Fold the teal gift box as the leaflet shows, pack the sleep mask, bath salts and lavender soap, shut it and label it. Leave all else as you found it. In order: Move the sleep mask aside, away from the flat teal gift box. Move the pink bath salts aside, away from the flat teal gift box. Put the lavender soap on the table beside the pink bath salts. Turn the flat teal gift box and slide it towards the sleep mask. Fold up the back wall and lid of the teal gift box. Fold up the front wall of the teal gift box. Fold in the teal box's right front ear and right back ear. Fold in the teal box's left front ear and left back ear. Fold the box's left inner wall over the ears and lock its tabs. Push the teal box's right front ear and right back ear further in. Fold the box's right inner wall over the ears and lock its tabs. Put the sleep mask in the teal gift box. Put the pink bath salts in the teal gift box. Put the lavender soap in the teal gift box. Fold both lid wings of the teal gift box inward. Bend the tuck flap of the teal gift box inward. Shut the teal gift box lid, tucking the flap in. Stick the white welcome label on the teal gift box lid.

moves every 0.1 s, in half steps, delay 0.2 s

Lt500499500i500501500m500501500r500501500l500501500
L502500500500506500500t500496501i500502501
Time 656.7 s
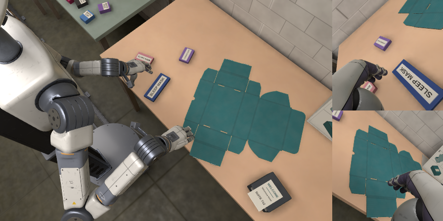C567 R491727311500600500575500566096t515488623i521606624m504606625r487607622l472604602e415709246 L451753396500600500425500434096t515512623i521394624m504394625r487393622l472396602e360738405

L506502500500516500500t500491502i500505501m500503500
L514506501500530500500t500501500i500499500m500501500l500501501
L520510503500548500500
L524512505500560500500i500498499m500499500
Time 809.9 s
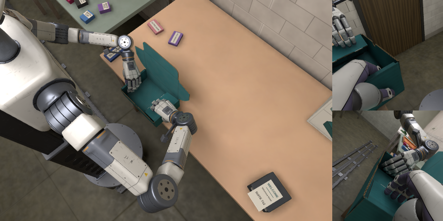C567 R473767354483597518432475569055t515512624i521582625m504583625r488583622l473584609e481690262 L429776397474590465452520586003t519445622i521424625m504429625r487434621l473432609e355724444

R510530497489492489500
R508524498494494494500m501500500
R506516498496496496500
hold
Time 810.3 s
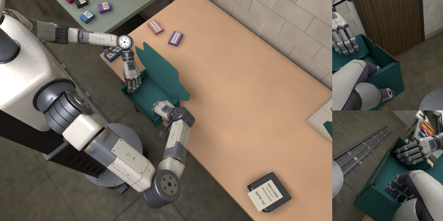C567 R475773353493599508427490567055t515512624i521582625m504582625r488583622l473584609e482692265 L429776397474590465452520586003t519445622i521424625m504429625r487434621l473432609e355724444

hold
Ri500499500
R504504500m499500500
R504506498t500505500m499495500r500495500l500495500 Lt500475485i500519495m501508497
R502508498i500500501 Lt501471481i500522494m501510496r500502499
R500510496498500500500t500505500i500500501m500501500r500495500l500496500 Lt501471481
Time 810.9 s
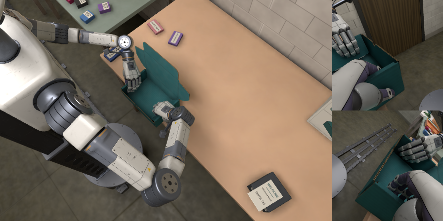C567 R475774353494600506426491567055t515512624i521582625m504582625r488583622l473584609e482692266 L429776397474590465452520586003t519445622i521424625m504429625r487434621l473432609e355724444

R496514494496500498500t500504500i500499500m500502500r500495500l500496500 Lt501471481i500522494m500510497
R494516492t500504500i500501499r500499500l500496500 Lr501503499
R495516490496500498500t500504500l500496500
R498512492t500504500l500496500
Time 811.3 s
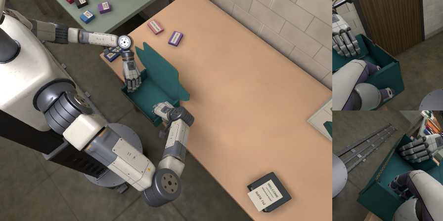C567 R475775352495600506426492567049t515517624i521582626m504582625r487577622l473579609e482692265 L429776397474590465453519586002t520444622i521425625m504429625r487434621l473432609e355724444

R502508494t500504500l500495500
R502506496498500500500t500504500l500495500
Rt500504500l500495500
R506504498t499504500l500501500
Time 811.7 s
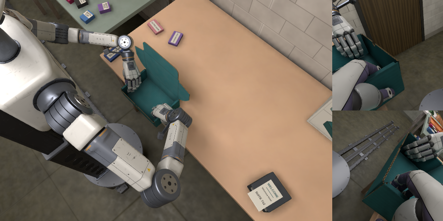C567 R474776351496600504426494567046t515522625i521584625m504582625r487578622l472573609e482692265 L429776397474590465453520586002t519444622i521425625m504429625r488434621l473432609e355724444

Rt499504500
R508502498t500504500
R506502498t500504500r500499500
R506504498t500504500r500499500
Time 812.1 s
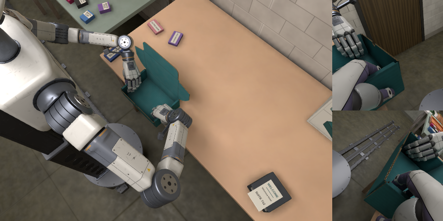C567 R474777350496600504426495567041t515527625i521584625m504582625r487578622l472573609e482692265 L429776397474590465453520586002t519444622i521425625m504429625r488434621l473432609e355724444

R506504498t500503500
R506502498t500503500r500499500
Rt500503500
R506502500t500503500
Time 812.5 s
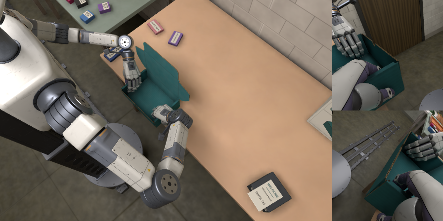C567 R474777349496600504426495567036t515532625i521584625m504583625r487579622l472574609e482692264 L430776397474590465453519586002t519444622i521425625m504429625r488434621l473432609e355724444

R506502500t500503500r500499500l501500500
R506500500t500503500
R506498500t500503500
R506498500t500503500r500499499l500501500
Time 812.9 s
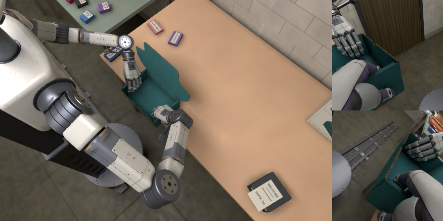C567 R475777349496600504426494567033t515536625i521584625m504583625r487580622l472575609e482691264 L430776397473590465453519586002t519444622i520425625m504429625r488433621l472432609e355724444

R506496500t500503500m500499500
R506496500t500503500r500499500
R506496500t500503500m500499500r501500500
Rl500503500
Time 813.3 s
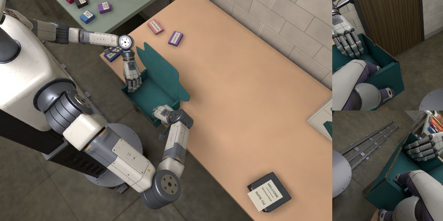C567 R475776349496600503426495567030t515540625i521585625m504584626r487581622l472576609e482691264 L430776397473590465453519586002t519444622i521425625m504429625r488433621l472432609e355724444

Rt500509496i500493500m500495499r500499500
Rt502521490i500485499m501491498r500497499
Rt504530482i499478497m501488497r500495499l501499500
Rt504530482i499477497m500488498r500494499
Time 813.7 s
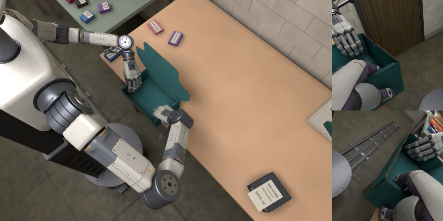C567 R475776349496600503426495567024t516545623i521584625m504583626r487582622l472579609e482691264 L430776397474590465453519586002t519444622i521425625m504429625r488433621l472432609e355724444

Rm500488498
Rt504528483r500495500
Rt504528483r500495500l500499500
Rt504529483
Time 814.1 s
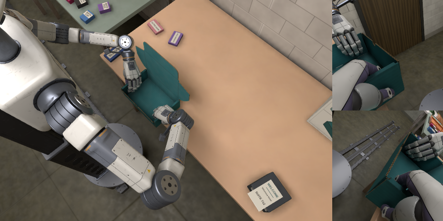C567 R475776348496600503426495567016t516548622i521580625m504579625r487578621l473578609e482691264 L430776397474590465453519586002t519444622i521425625m504429625r488433621l472432609e355724444

Rr500496500
hold
Rt504529483i500481496m500492498r500495499l500499500
hold
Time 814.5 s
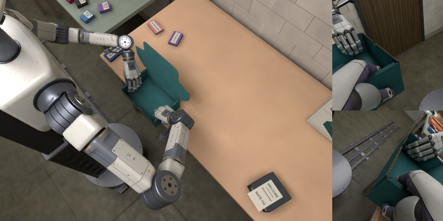C567 R475776348496600503426495567012t516549622i521577625m504576625r487575621l473577609e482690264 L430776397474590465453519586002t519444622i521425625m504429625r488433621l472432609e355724444

hold
Rt504529484m500494499r500497500l500499500
Rr500497500
Rm500495499l500499500
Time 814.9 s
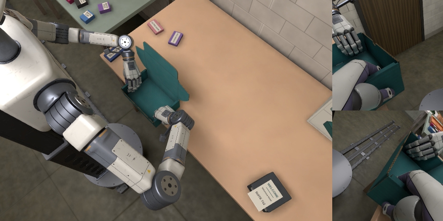C567 R476776348496600503426495567004t516552621i522572624m504572624r487571620l473576609e482690264 L430776397473590465453519586002t519444622i521425625m504429625r488433621l472432609e355724444

R499498510500500502500t503524487i499487497m500496499l500499500 Lt501474484i500520495m501509497
R499498510498498506500t502520490i499490498m500497499r500499500 Lt500478487i500518496m501508497
R500498508493496510500t501517491i499491498m500498499 Lt499481490i500516497m501507498r500502500
R502498508487494519500t501515493i499492499 Lt499483491i500515497m500506498
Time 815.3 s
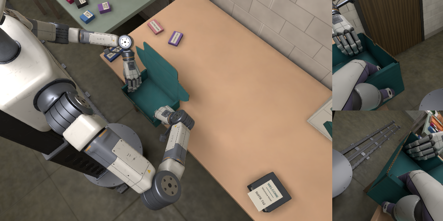C567 R476776347496600503426495567003t516553622i522572625m504571624r487570621l473575609e482690264 L430776397473590465453519586002t519444622i520425625m504429625r488433621l472432609e355724444

R502498508482494527500t501513494i499493499m500499500r501500500 Lt499484491i500514497
R504498508480492531500t501512494 Lt499485492i500513497m500505498r500501500
R504498506478490533500i499492498m500498499r500498500 Lt499485493i500513498
R504500504476490533500t501512495 Lt499486493i500512498m501505499
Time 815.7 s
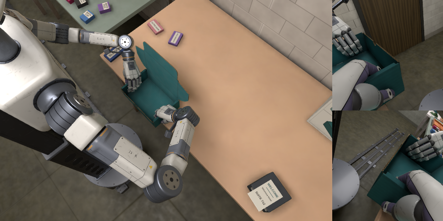C567 R476776347483598493424491565004t516553622i521573625m504572624r488570621l473575609e483694268 L430776397473590465453519586003t519445622i520425625m504430625r488434621l472432609e355724444

R506500504478492531500t501512495m501498500
R506504502482494527500m501499500
R504506500485494521500t504515494i501491498m500498500r500499500
R502512500489496515500l499500500 Lt498487494
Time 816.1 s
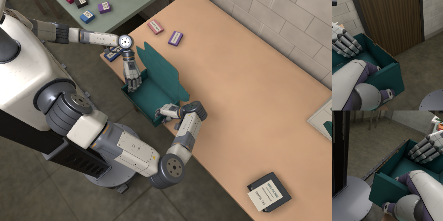C567 R476775347466592479423485561005t513552623i520573625m504571624r487569621l473575609e485700279 L430776397473589464452520586003t519445622i520425626m504429625r487433622l472432609e355724444

R502520500t506515494r500499500
R502524500488500509500r500499500
R502528500t504517493m500497500r500499500l500499500
R502530500r500499500 L492522502497502514500
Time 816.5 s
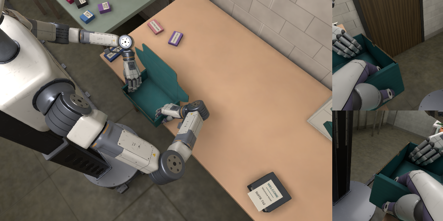C567 R476776347463590478422482559005t514552623i520573625m504571624r488568621l472575609e486701282 L430776397473589465452519586003t518445622i520425626m504429625r487433622l472432609e356724444

R502530498i500490498
R502530498
R502530498
hold
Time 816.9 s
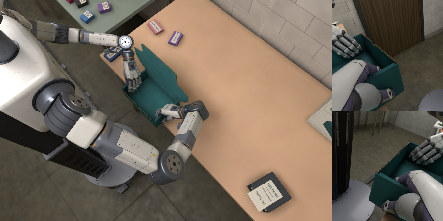C567 R476776348464591479421482558004t515552623i520573625m504570625r488567621l472574609e486702282 L430776397473590465452519586003t518445622i520425626m504429625r487433622l472432609e356723444

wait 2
R500526498 L492520500
R500520498t502514493i500491498m500498499l500499500 L494516502t499488494i501511498m500504498
R502510498 L496510502
R506500502t502514494 L500504506t499489495
